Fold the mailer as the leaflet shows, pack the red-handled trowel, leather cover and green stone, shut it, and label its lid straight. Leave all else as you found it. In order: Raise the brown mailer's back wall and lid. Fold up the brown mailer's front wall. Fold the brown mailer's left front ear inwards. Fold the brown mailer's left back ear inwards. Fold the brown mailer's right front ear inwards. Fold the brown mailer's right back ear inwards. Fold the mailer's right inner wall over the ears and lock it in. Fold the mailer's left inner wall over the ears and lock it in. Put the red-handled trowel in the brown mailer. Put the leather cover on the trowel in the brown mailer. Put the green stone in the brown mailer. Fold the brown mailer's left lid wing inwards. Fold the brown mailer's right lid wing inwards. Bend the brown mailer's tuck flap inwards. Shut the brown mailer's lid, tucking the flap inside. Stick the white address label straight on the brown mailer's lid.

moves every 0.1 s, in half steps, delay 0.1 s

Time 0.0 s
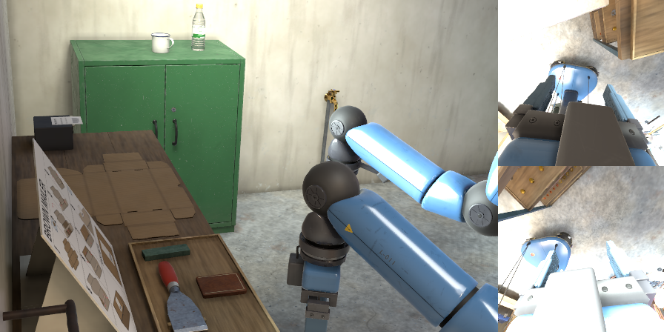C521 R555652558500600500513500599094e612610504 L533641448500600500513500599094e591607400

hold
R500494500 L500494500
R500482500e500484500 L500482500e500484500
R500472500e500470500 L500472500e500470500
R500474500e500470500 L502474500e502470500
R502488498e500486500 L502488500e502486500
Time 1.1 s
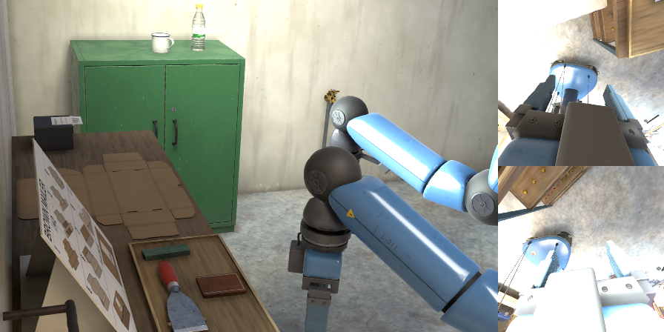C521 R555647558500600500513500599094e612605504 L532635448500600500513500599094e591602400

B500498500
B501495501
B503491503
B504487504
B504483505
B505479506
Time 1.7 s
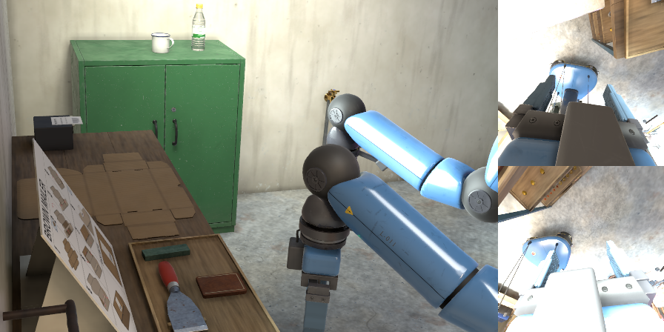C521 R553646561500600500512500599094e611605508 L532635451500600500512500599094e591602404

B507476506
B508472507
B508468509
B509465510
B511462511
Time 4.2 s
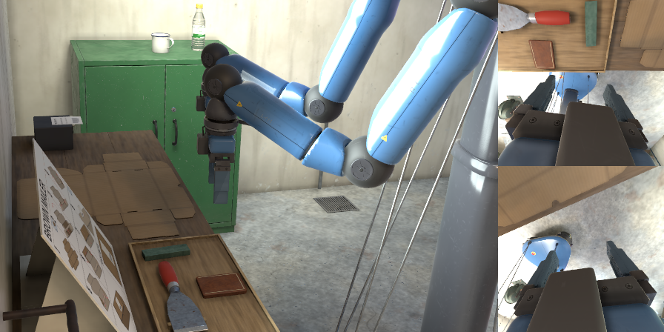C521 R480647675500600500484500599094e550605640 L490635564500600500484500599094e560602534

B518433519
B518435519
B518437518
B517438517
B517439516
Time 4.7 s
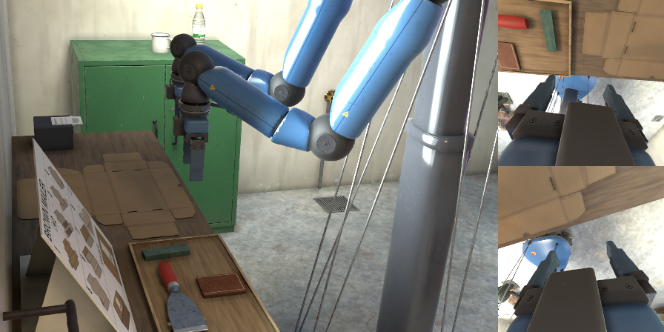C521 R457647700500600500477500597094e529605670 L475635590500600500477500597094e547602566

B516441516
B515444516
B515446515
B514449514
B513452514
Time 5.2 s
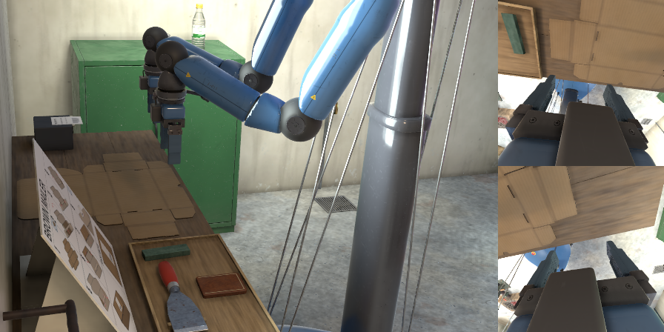C521 R435647722500600500471500596094e509605696 L460635613500600500471500596094e533602593

B513454513
B512457512
B511461511
B509464510
B509467509
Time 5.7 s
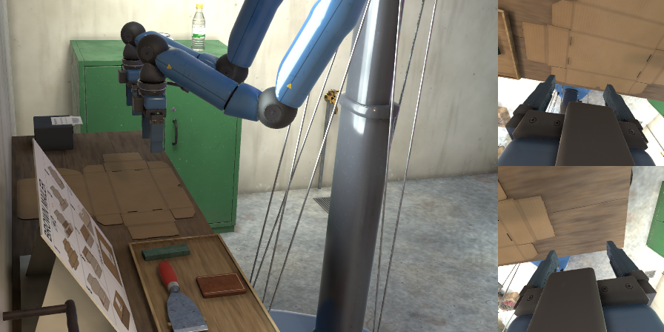C521 R417647736500600500466500594094e492605714 L447635629500600500466500594094e521602612

B508471508
B507475507
B505478506
B505482505
B504486504
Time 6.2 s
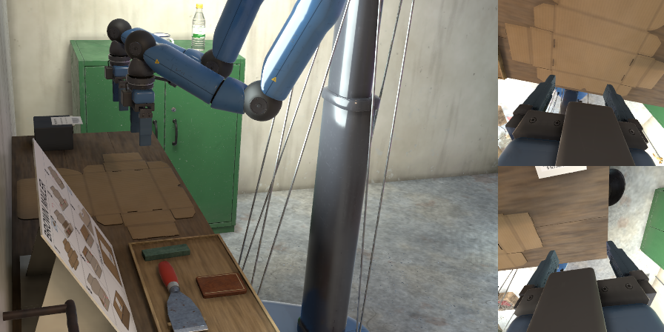C521 R405647745500600500463500593094e481605726 L438635639500600500463500593094e513602625

L502498498 B502490502
B501494501
hold
hold
R502498490500498500500 L504502494500504500496
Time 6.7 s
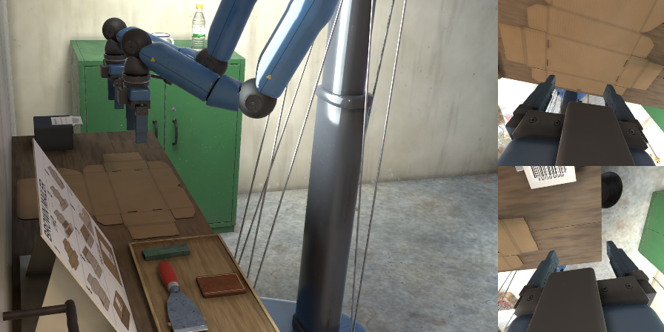C521 R402647748500600500462500593094e478605729 L436635642500600500463500593094e511602629

R500500456500486500500 L512512472502526504500
R497500420500472498500 L522522448504550508500
R499500404500466498500 L530528436504558510500
R499500402498466498500 L530528432504560510500
R499498402498468498500 L530528434504560508500
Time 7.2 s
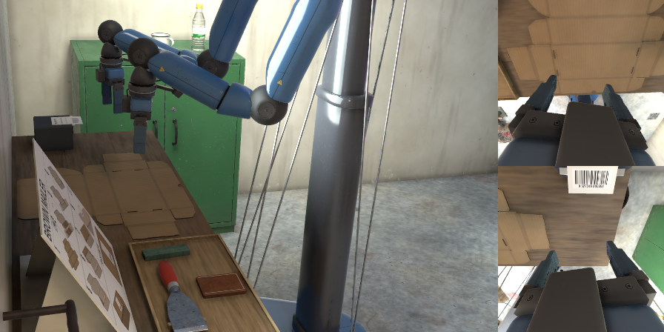C521 R402647733501600500446500584094e479605725 L440639632495600503493497600090e519605624

R497498402498468500500 L530528436504560508500
R497500402498466500500 L528528438504560510500
R495502402498466498500 L528528438502560510500
R491504406498468498500 L528530436502560510500
R483506408498468498500 L528530438504560510500
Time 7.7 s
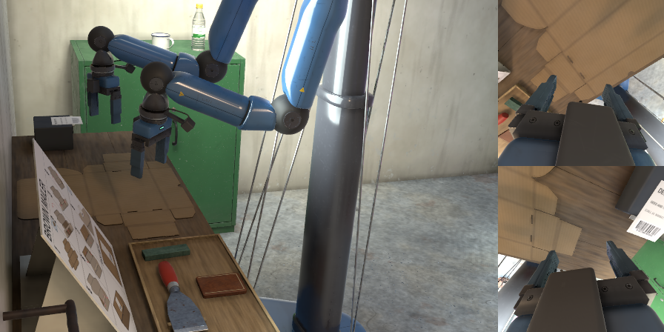C521 R401647705503600500422502563094e477605718 L448647614491599512550495586090e531608620

R473508410498466498500 L526534442504558508500
R463510414498466498500 L522540446502558510500
R455514418498468498500 L520546452502556510500
R451518422498468500500 L518546460502552508500
R454520428498468500500 L512528476500532504500
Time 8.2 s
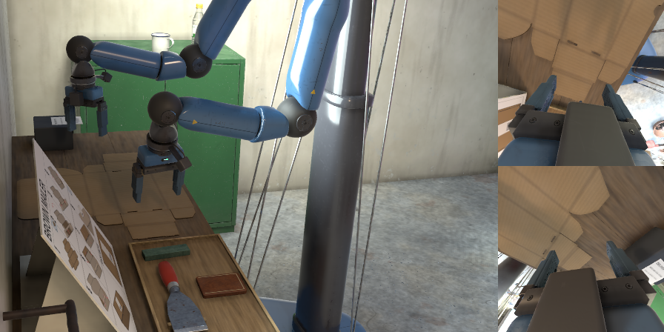C521 R393650681505600500406505535094e465598707 L455658598491597521589498546090e534609617

R458524434498468500500
R464534446498472500500
R472540458498478500500 L500498502500500500500
R484526478498488500500
hold
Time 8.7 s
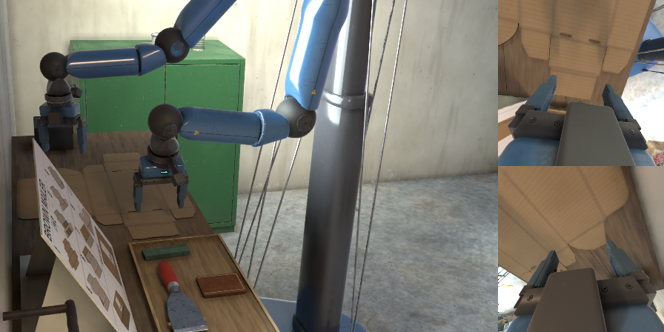C521 R383659663506600501400506508094e450586696 L457662595492597523594500533090e534608616

hold
hold
hold
R500500500
R500500502 B501499501
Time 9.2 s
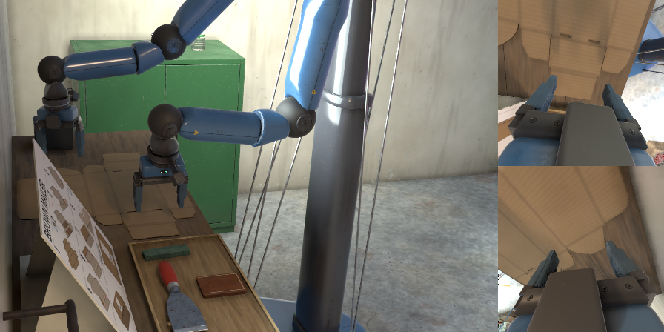C521 R382659663506600500400506506094e449585696 L457662595492597523594500533090e533608616

R504500508500502500500 L498500502500502500500 B501497505
R506500516500504500500 L498500506500504500500 B502495509
R510500522500506500500 L498498508500506500500 B504493513
R512500526500506500500 L496498510500506500500 B505491516
R512502528500508500500 L494500508500506500500 B505490518
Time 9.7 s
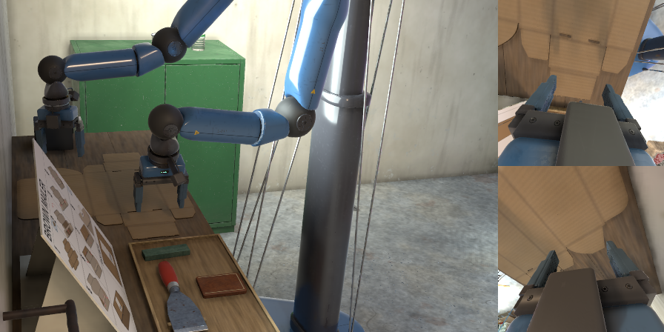C521 R382659663506600500400506507094e449587697 L457662595492597523594500533090e533608617

R512502528500508500500 L494500508500508500500 B505490519
R512500524500506500500 L496500508500508500500 B505491518
R510498520500506500500 L498500506500506500500 B505492515
R510498516 L498500504500504500500 B504494511
R506500508500502500500 B502496507
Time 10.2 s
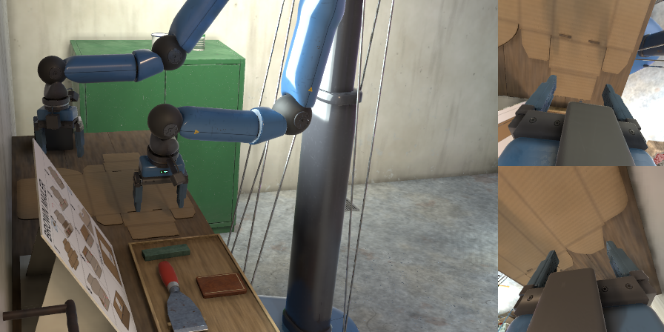C521 R381660663506600500400506506094e449593699 L456662596492597523594500533090e531608620

R502500504
L502498500
R502498500
hold
hold
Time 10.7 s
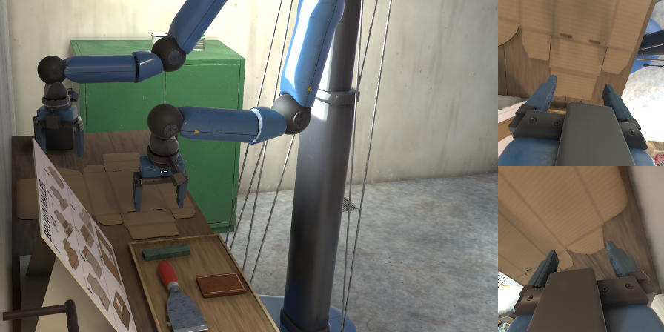C521 R382660663506600500400506506094e449594700 L457662595492597523594500533090e531608621

hold
R496510498 L494516498
R494518498 L488534494
R494522496 L486538492
R492522496 L486538492
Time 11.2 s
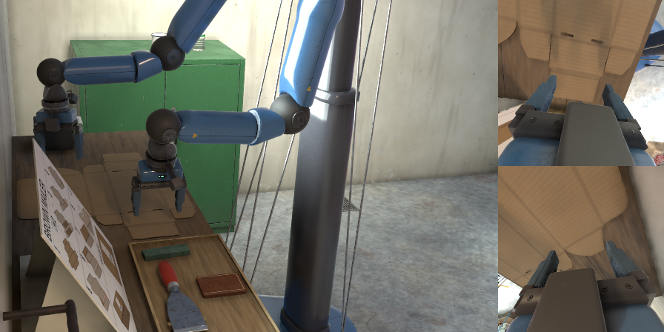C521 R381662663506600500400506506094e448593699 L455666595492597523594500533090e530608620

R492522496 L492536494
R494522496 L498530498
R494520496 L500524500
R494518496500500500500 L502520502
R496514496 L502522502
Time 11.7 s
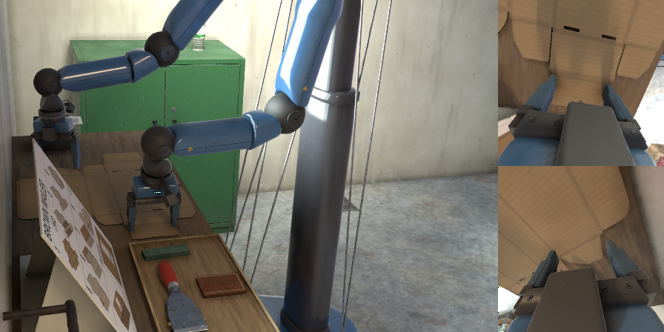C521 R379668662506600500400506506094e444590697 L453674594492597523594500533089e527607618

hold
L502522502
hold
hold
hold
R496502496
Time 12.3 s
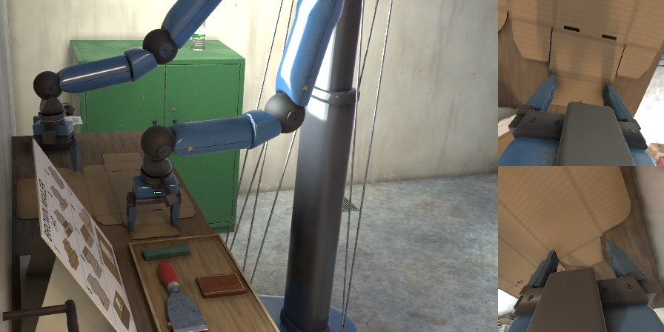C521 R379670661506600500400506506094e443588697 L453674594492597522594500533089e527607618

R494502496
hold
hold
hold
R500518498
